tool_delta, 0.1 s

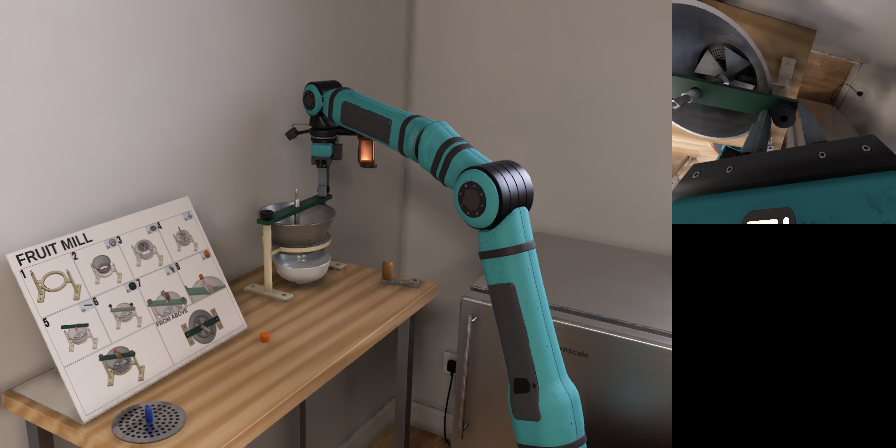R -26 487 1757, 0 100 0, 11 0 99, 38. Camera 689, 0 31 95, 100 -1 0

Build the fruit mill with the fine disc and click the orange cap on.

R500500500500500431501
